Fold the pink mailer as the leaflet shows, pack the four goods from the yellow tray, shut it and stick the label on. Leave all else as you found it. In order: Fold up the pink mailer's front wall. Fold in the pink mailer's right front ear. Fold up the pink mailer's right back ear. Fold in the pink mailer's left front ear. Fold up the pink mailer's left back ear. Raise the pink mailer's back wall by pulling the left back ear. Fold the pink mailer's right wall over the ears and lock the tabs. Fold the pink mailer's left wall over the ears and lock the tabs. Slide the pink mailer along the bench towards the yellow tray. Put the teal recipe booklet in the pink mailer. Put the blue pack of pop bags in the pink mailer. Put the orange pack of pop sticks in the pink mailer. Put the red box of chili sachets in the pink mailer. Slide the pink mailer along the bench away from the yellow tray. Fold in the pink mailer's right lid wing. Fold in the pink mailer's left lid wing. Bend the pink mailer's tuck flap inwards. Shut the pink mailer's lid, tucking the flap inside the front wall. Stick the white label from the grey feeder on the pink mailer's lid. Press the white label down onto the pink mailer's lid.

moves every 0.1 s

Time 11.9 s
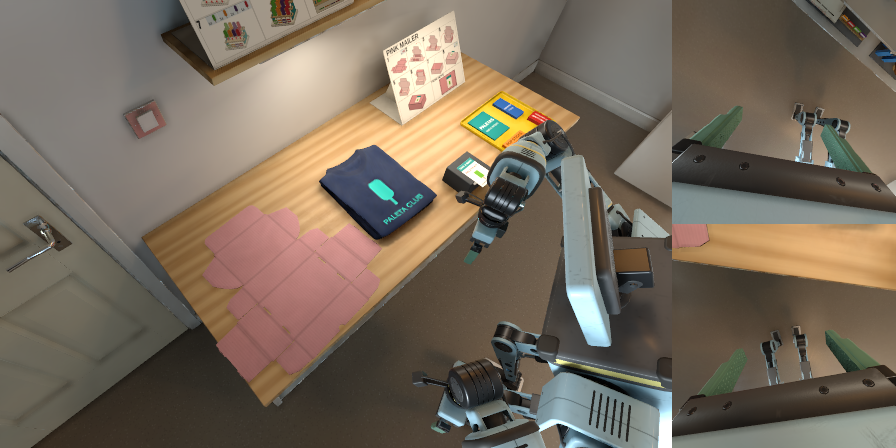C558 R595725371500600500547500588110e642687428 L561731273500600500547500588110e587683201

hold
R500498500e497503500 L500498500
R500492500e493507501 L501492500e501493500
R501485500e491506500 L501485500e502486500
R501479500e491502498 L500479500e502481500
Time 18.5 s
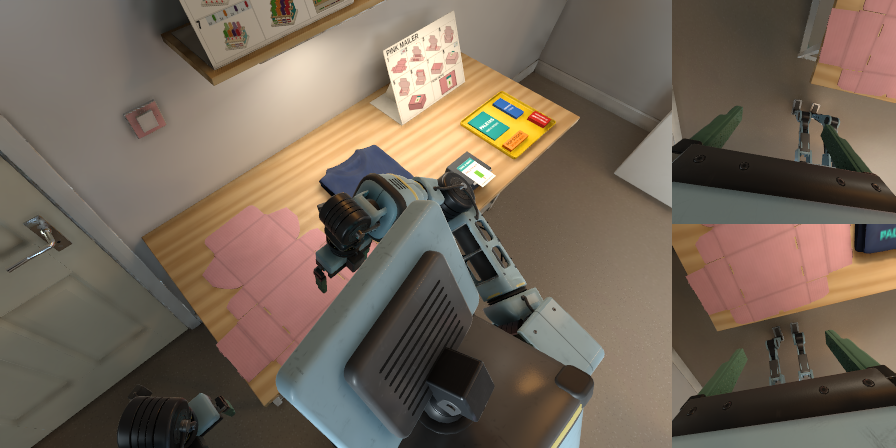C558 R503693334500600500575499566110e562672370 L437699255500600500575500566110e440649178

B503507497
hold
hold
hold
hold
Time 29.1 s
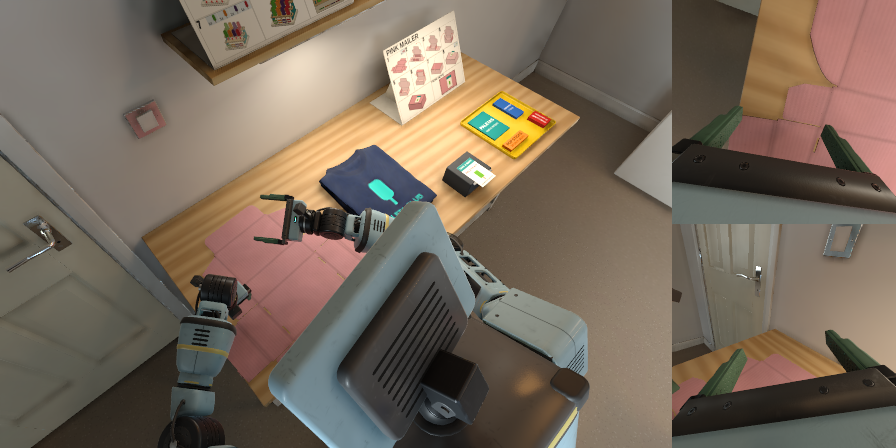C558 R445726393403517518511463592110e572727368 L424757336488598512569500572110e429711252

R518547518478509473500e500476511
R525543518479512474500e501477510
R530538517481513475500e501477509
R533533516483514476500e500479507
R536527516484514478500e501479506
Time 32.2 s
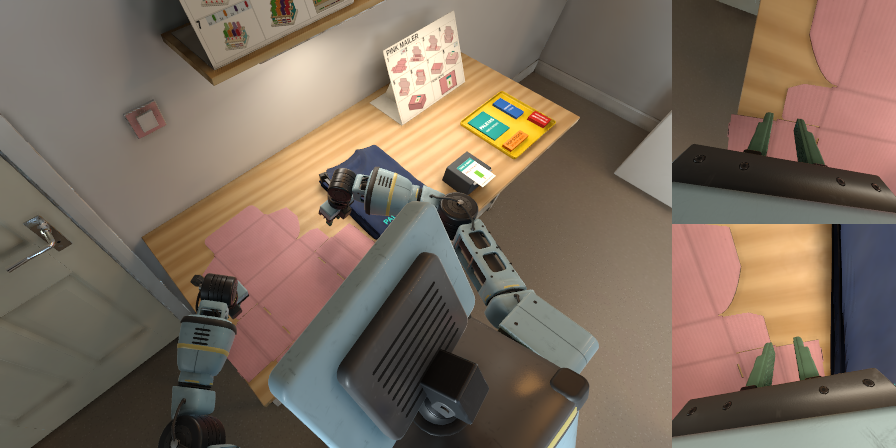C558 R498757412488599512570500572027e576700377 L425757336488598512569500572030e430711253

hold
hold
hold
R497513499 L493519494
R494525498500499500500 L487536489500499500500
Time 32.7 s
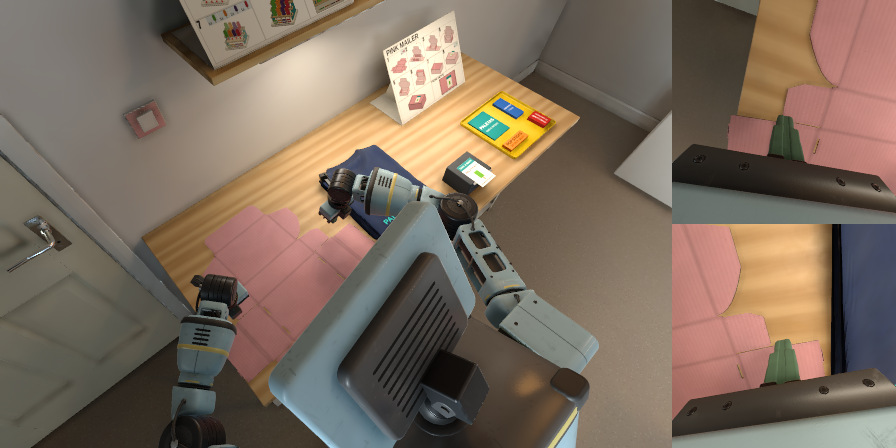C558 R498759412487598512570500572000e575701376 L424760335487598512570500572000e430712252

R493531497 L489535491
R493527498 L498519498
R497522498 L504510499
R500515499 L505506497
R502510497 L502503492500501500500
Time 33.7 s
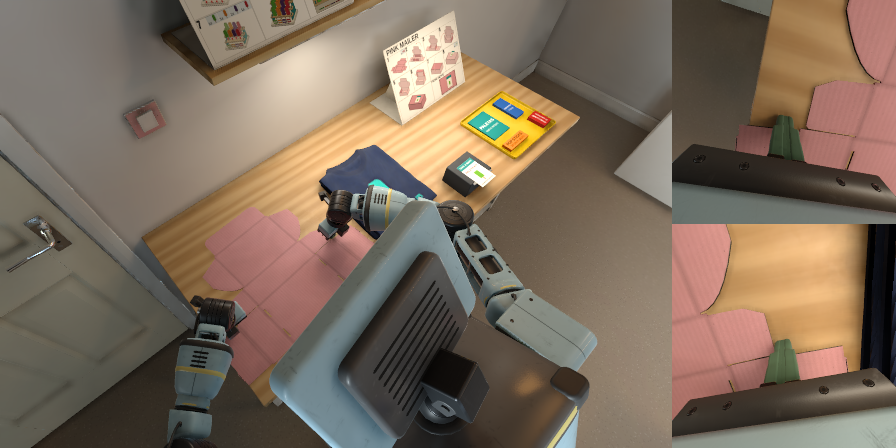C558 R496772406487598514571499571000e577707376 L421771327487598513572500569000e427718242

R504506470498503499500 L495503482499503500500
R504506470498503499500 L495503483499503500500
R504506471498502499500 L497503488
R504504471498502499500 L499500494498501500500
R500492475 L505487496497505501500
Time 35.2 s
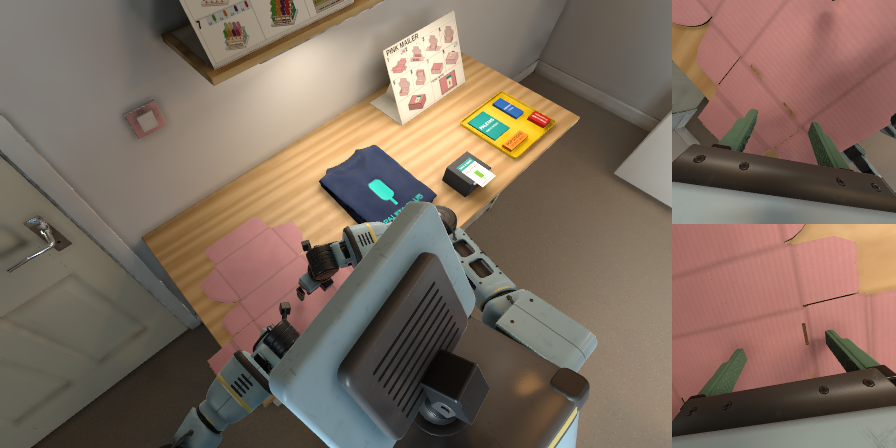C558 R484770358488598513574500567110e564708371 L462759309479596518593525472072e424711240

R496512495 L541508474496531506500
R500508500 L542509474496531507500
R501509500 L538508476497529507500e506501514
R501510500 L524506485498519504500
hold
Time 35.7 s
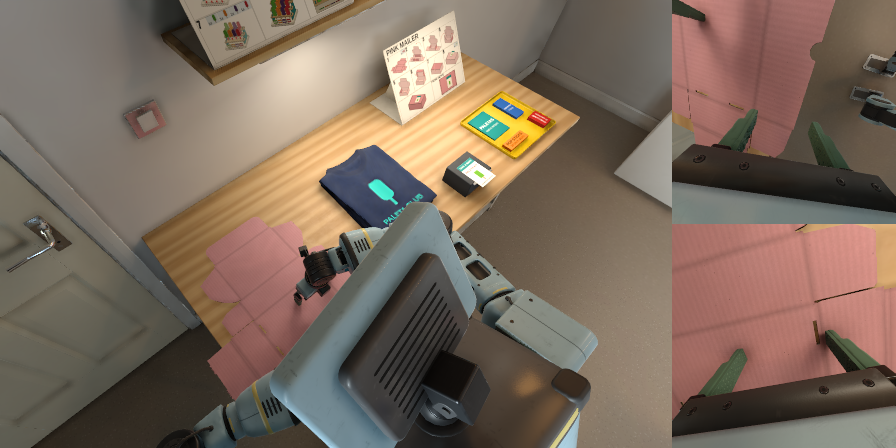C558 R483772357488598514575500567110e563710370 L481763296479595524564532430072e426713245

hold
hold
hold
hold
L499500502
hold
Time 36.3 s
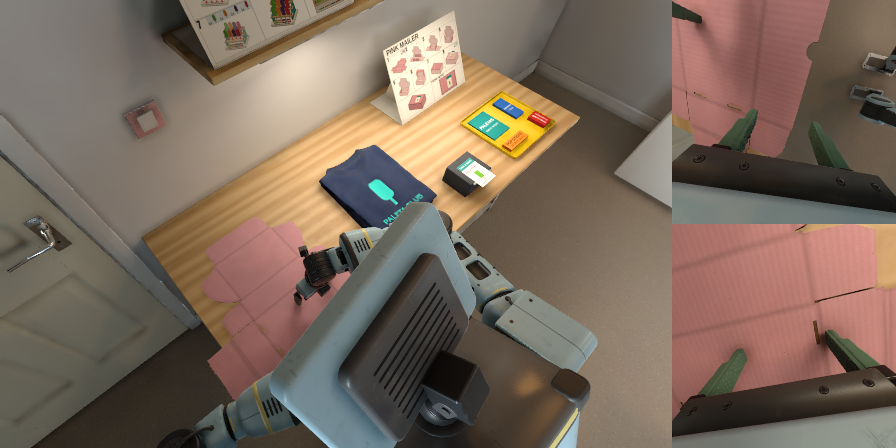C558 R483772357488598514575500567110e563710370 L482763296479595524563532429072e426713245

L499500502
hold
hold
hold
L495516508505500505500
L491529515510499509500
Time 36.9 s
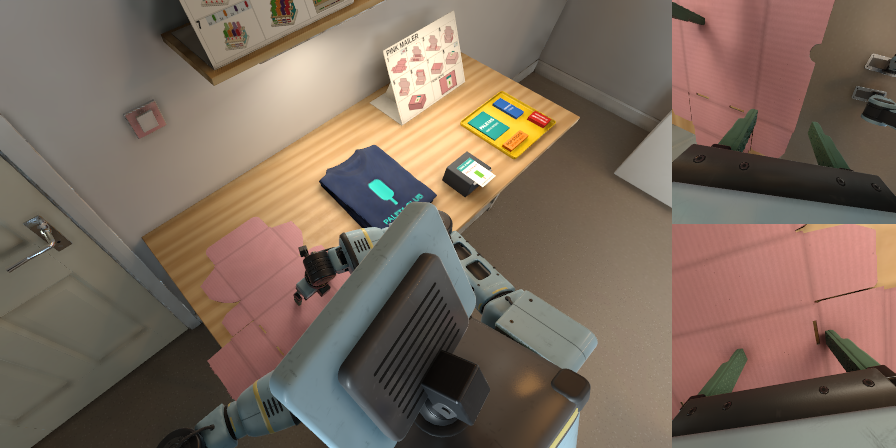C558 R483772357488598514575500567110e563710370 L481764297478594525563533430072e427714245

L490523515508499507500
L491507512
L494494507
L496484505500500500496
L494476506
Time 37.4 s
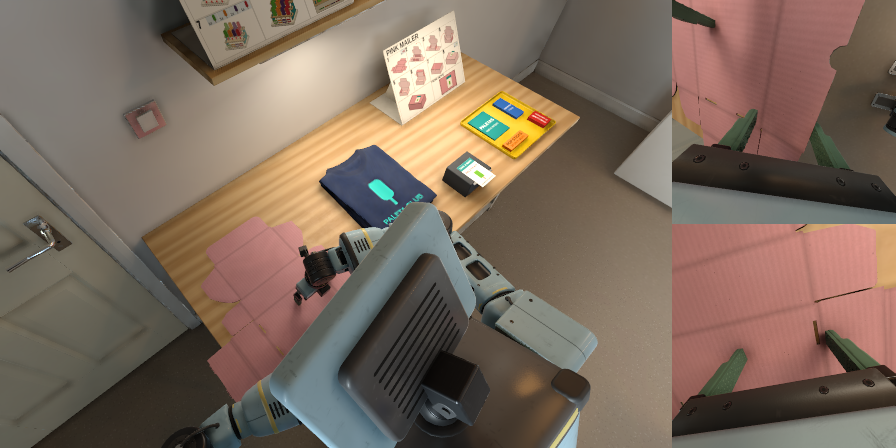C558 R483772357488598514575500566110e563710370 L477768302471590532560543433069e428716245

L492472509501500500485
R501510499 L491474512
L489479515500500500481e496482502
L489490514496500497500
L489501513492499492478
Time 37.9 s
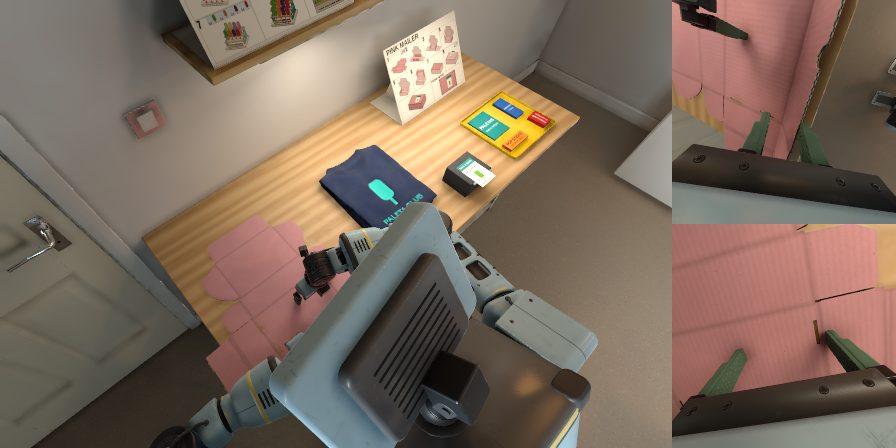C558 R482772357488598514575500566110e562710370 L473757307473591530560540431038e426707246

L490512510486499487500
L492519508482500484500
L496524504483500484500
R499501501500500500500 L499501501500500500500
hold
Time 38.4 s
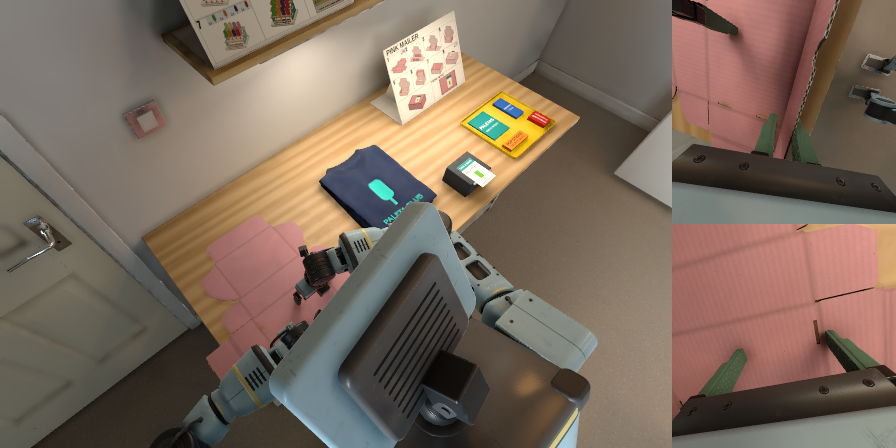C558 R482772357488598515575499566110e562710370 L471760309484597518564524427020e426708246

hold
hold
hold
hold
R501507500 L495499503499502499500
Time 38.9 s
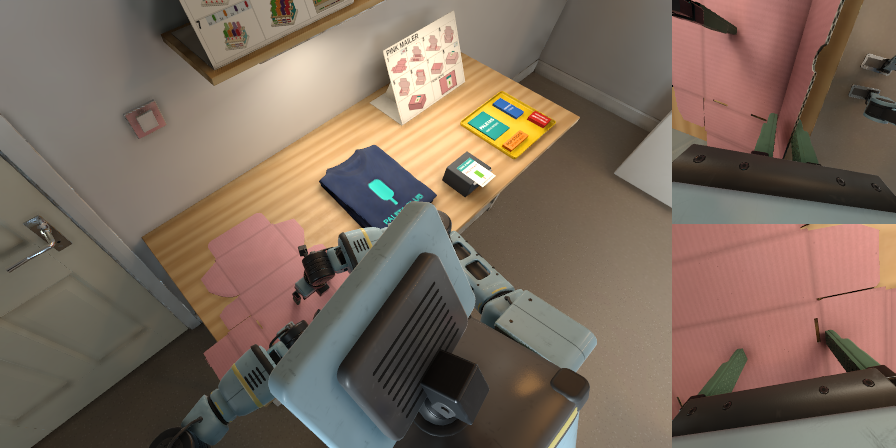C558 R482771357488598515575500566110e562709370 L471760309483597518565524428020e426708246

R501510500 L490498506497504497493
R502510500 L490500507490503490500
R502510500 L493504507483501485495
L496509505487500489500
L499514502
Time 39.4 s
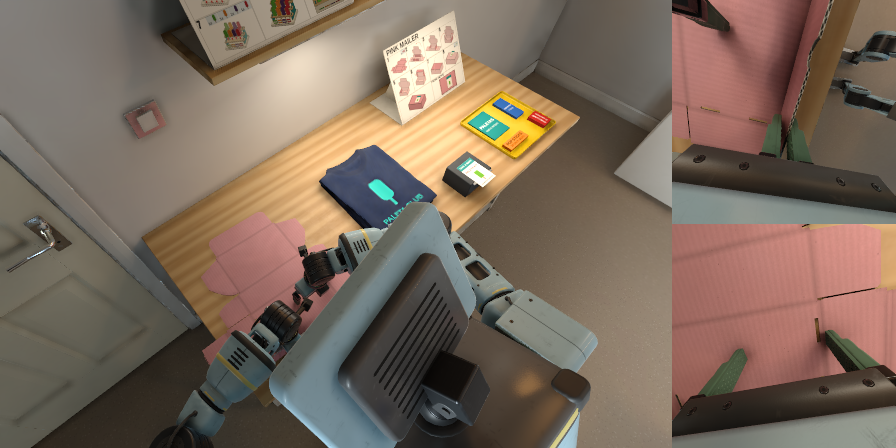C558 R482772357487598515576500565109e562710370 L468760312499600502564502423009e426708247

L500517500
L501516500
L501511499
L500505499499500500491
hold
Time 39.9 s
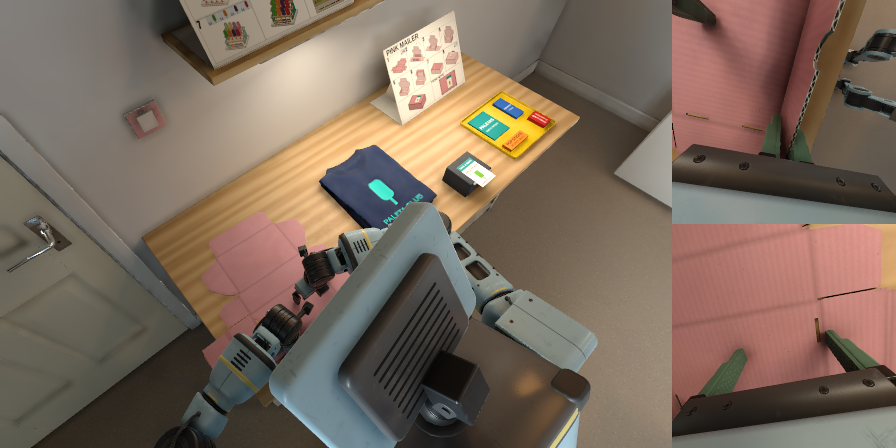C558 R482772357487598515576500565109e562710370 L468766312500600500564501423010e427711247

hold
hold
hold
hold
R502498501
R504485501499500499460 L502502497
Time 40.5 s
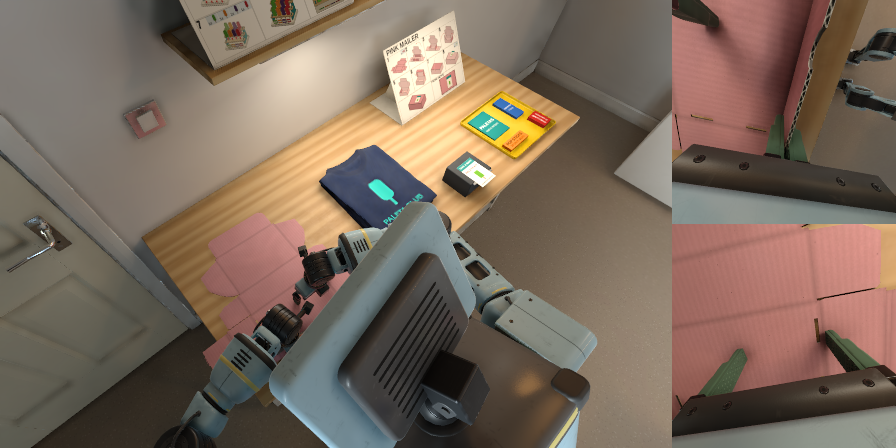C558 R482772357488598515575500566110e562710370 L468766312499600501563502423003e427711247

R516470503498500499460 L503502496499499499500
R531461504497500498460 L504502494499498499500
R539460504496500497460e532477515 L505502494
R541464501496500496460 L505502494499498499500
R545475491496500495460 L505502494
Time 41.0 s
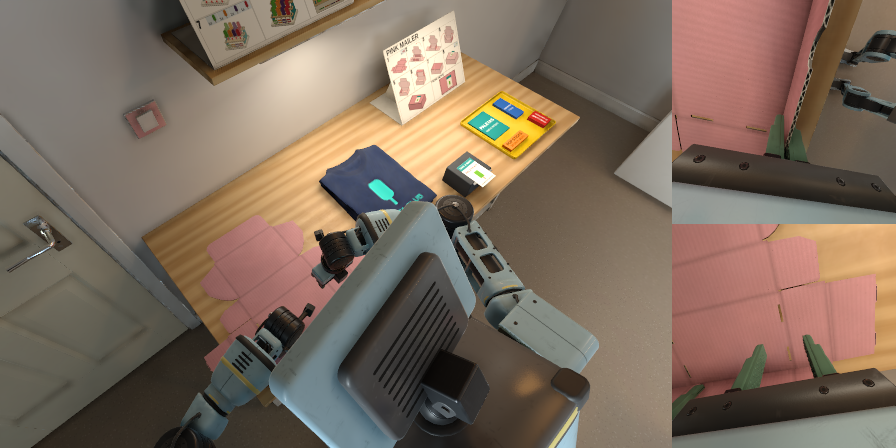C558 R495755359491599510575500566052e575700376 L469766310499600501565501424003e427711246

R548487481495500495460 L505502494499499499500
R549494476495500496470
R547501476496500496500
R534521482497500496500e522508501
R519537491e513514499
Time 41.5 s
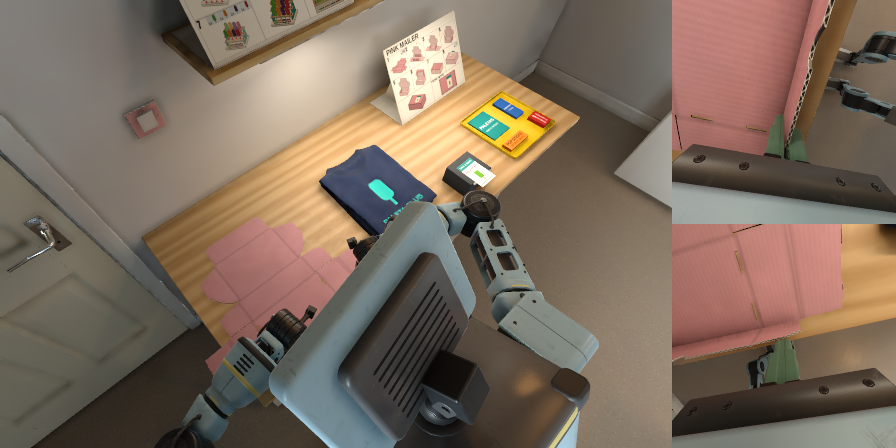C558 R520751348498600503575500566000e591701379 L471766309499600501566501425003e427711246

R504528504
R493511515
R483501521
R476500520
R468500513 L501502498499500499500
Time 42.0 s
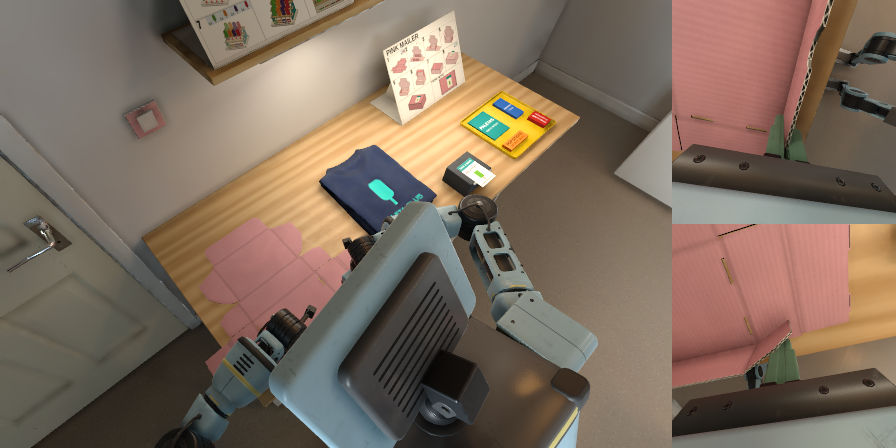C558 R516760354500600501575499566000e589704378 L471766309499600501567501425003e427712246

R464500504 L501502498
R465499494
R470499487
R477500481e474499493
R483500477e479499494
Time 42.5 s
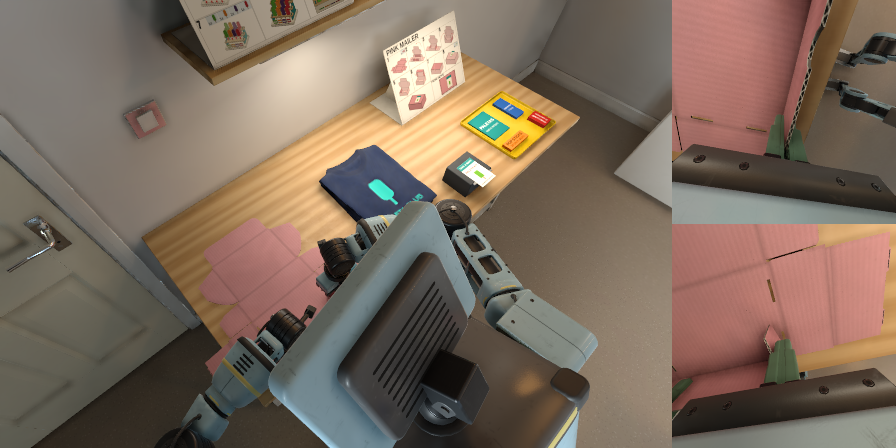C558 R500760351500600502575499566000e572705375 L471766309499600500567501426003e427712246

R490500475e484501495
R496500475e489502496
R500500479
R503501484499500500500
R504501488
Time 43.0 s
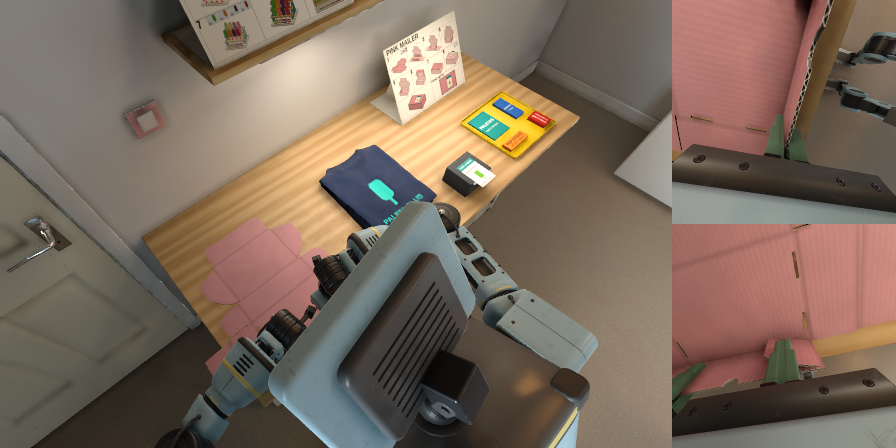C558 R497760339499600502575499566000e566705373 L471766308499600500566501425003e426712246

R503499494
R499494508
R495488521
R498480528
R504475531499500501500 L500502500500500500500
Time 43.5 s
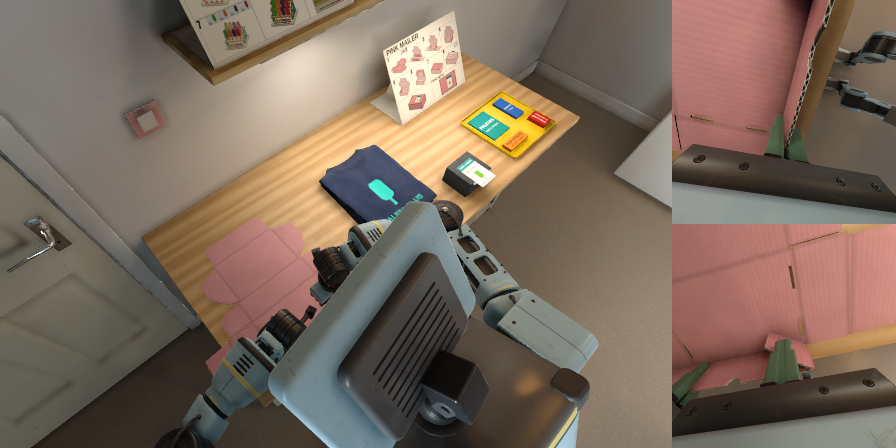C558 R497755345499600501575500566000e568703374 L471766308499600500566501425003e426712246

R507478541496500505500 L501500499506500505500
R507485551492500509500e540496511 L502498499513500511500
R507491556489500512500e542499509 L502496499515500513500
R506494556489500513500e535504505 L502494498515500513500
R501504556489500512500 L501489498516500514500
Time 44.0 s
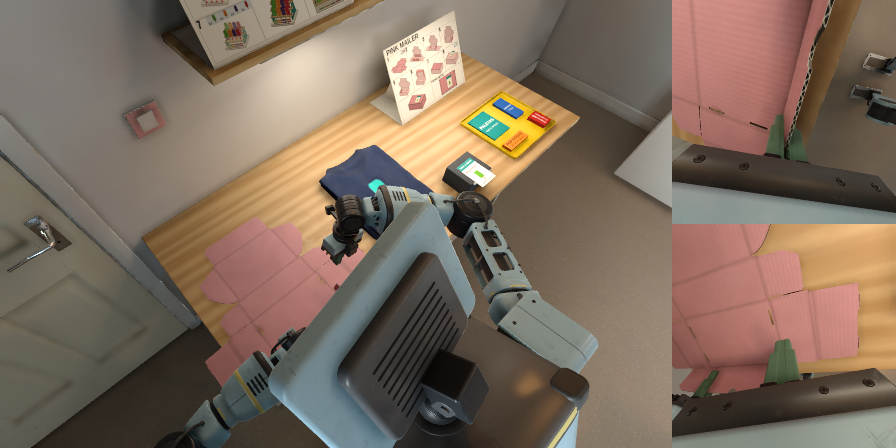C558 R501747371483598486573522564000e587701378 L471765308481596521564529428003e426711244

R496515553489500512500 L502485498516501514500
R493524551489500513500 L502482498515501514500e501495506
R492531546490501513500 L502481499515500514500e502496509
R491542528490501512500 L502481499516500514500e502498509
R490549508491500511500 L501483498515501512500e504498508
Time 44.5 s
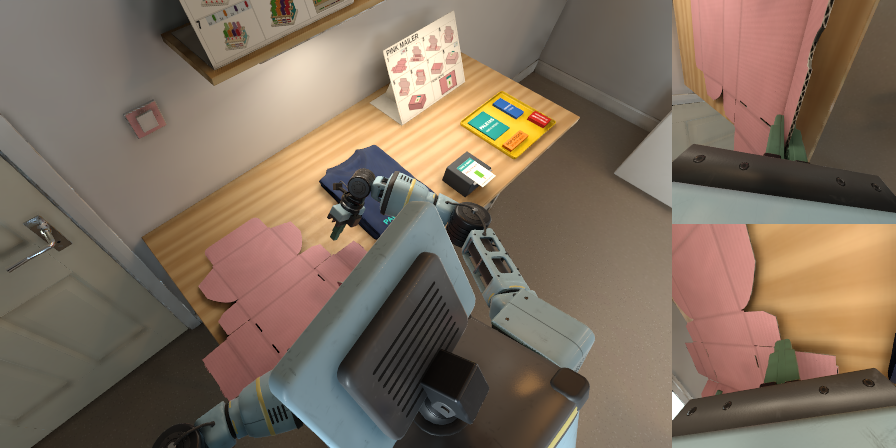C558 R498761396461586467565551556000e586712376 L472755307458577548551564442003e427710247

R486536493495500507500 L501489499509501508500e503500506
R483516486 Le502501503
R487500489 L500500500501500500500
R495494494 L500503500500500499500
R498491497501500499500 L500512500495500496500
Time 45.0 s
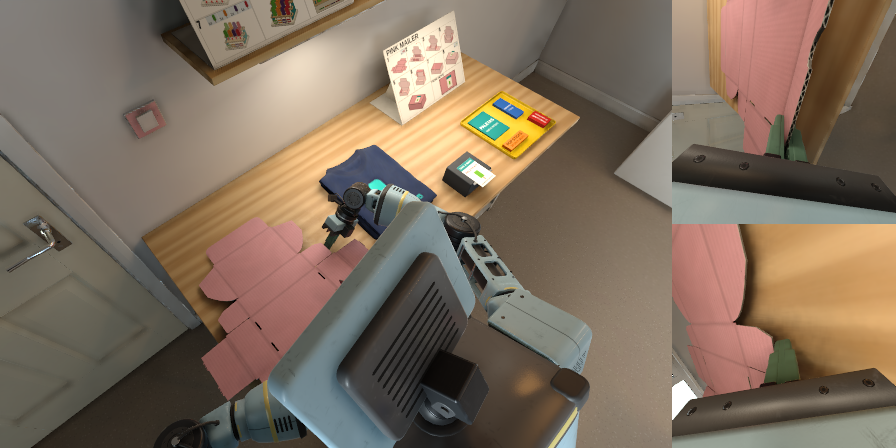C558 R492769392456582464562557554000e583717374 L472753306453570554546571448003e427710248

R498491498502500499500 L499521501491500492500
R495492496504500498500 L498524501489500490500
R493491493505500496500 L499523501488500489500
R490489490507500495500 L499521502487500488500
R487488488510500494500 L499517502485500487500
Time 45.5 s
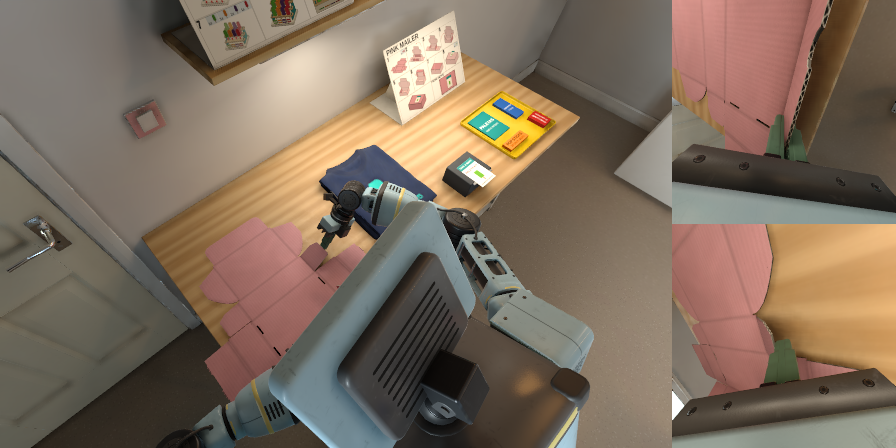C558 R489764390461587471565549558000e581714375 L472765307468587537557549435003e426713244

R482487484513500492500 L498509502483500485500e498493500
R479487480515501490500 L498503502481500483500
R476491478516502489500e468480495 L498502502479500482500
R476497479515502490500 L498502502480500482500
R477505480514502491500 L499502501488500489500
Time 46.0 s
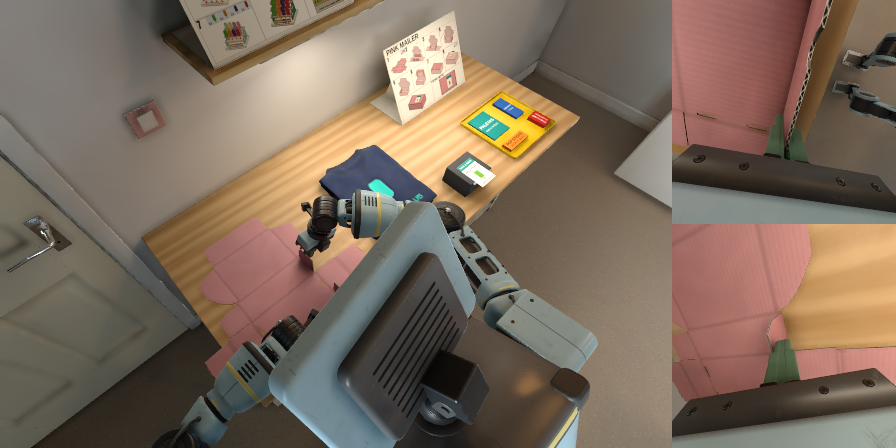C558 R478759380476597497573520566000e567705373 L471766308497600504566505425003e426710245

R479511481512502492500 L500502500496500496500
R482515484510501493500
R486518487508501494500
R491519492505501497500
R494517494
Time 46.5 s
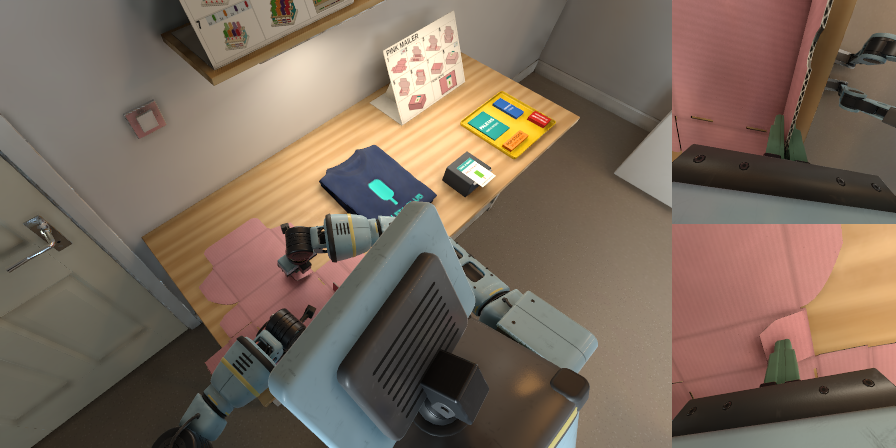C558 R469767372488598514575500566000e552706366 L471766309500600500567500425003e426710246

R497512497
R499504499500497500500
R506481504500484498500e507487507
R513458506500469496500e514474513
R519449504500461496500e518472515
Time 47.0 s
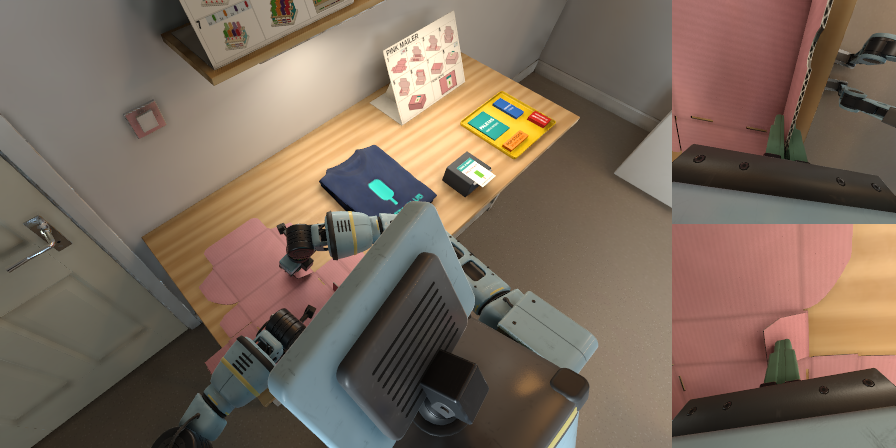C558 R471761372488599512558497581000e554702368 L471766309500600500567500425003e426710246

R523455495499459495540e522475514
R529471479499459495500
R534486464500459494500
R535494456500460494500
R535496453500461495500
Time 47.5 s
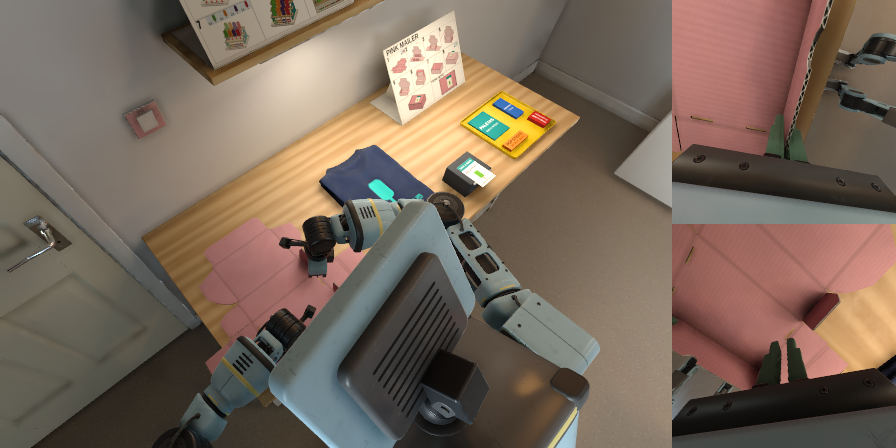C558 R485747362491600504493496600010e566695374 L471766309500600500567500425003e426710246

R536498453499461495500e514497505
R535502456499463494500e509497503
R528518464500473496500
R520538474499485497485
R511551486499493498500
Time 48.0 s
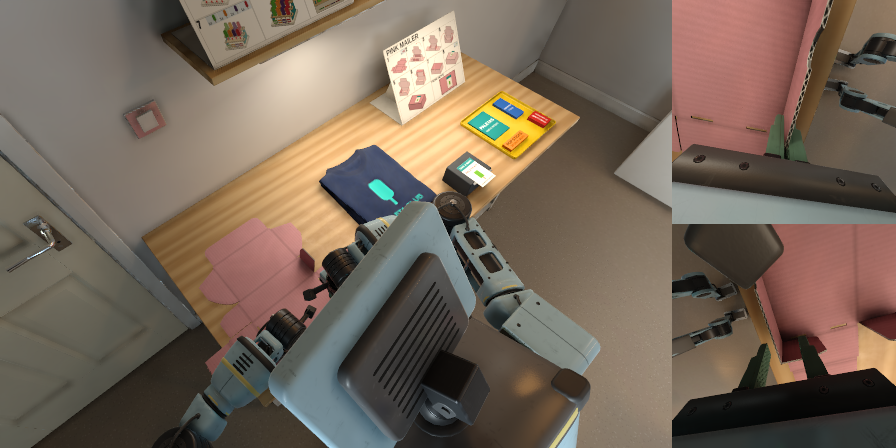C558 R502754339498600500436499577038e571698375 L471766309500600501567500425003e426710246

R504552495
R501534498
hold
hold
R500500501
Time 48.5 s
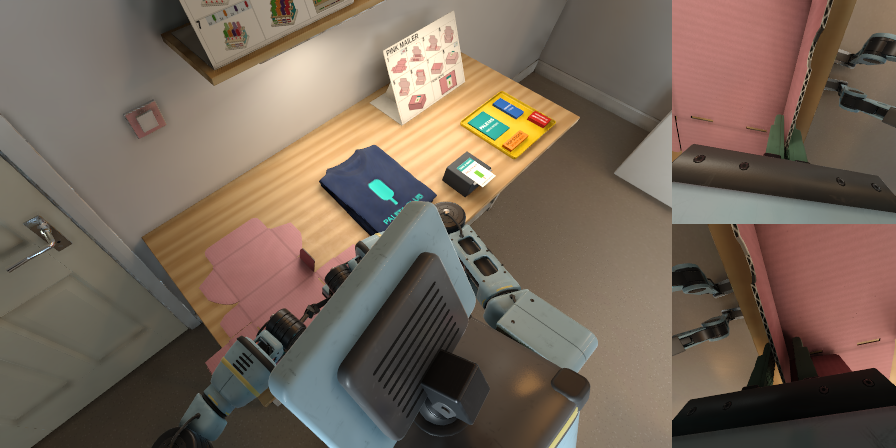C558 R503769337499600499434500575025e571706374 L471766309500600500567500425003e426710246

hold
R500500500
R500500500500500500475
hold
R500500500
hold
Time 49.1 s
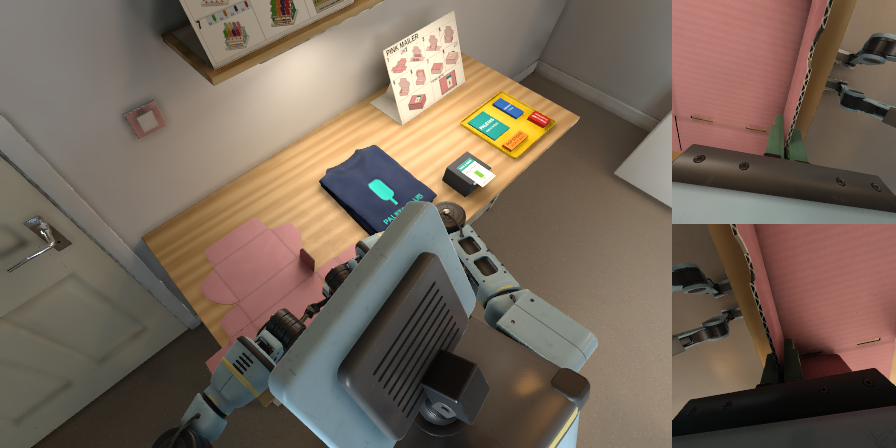C558 R504769337499600499434500575003e571706374 L471766309500600500567500425003e426710246

hold
hold
L500500500500500500500
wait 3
L500500500500500500522
hold
hold
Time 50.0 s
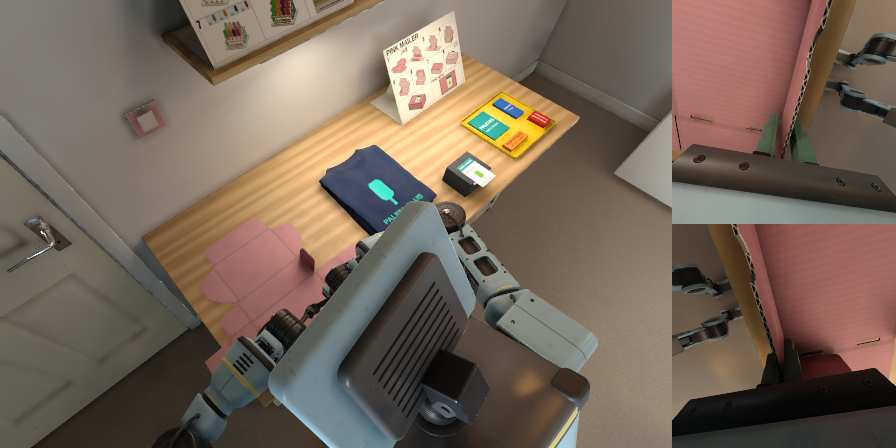C558 R503769337498600500434499575003e571706374 L471766309500600501567501425025e426710246

hold
L500495500499500500500
L500483499499501499500
L499469499499500500500
L497457496500496500500
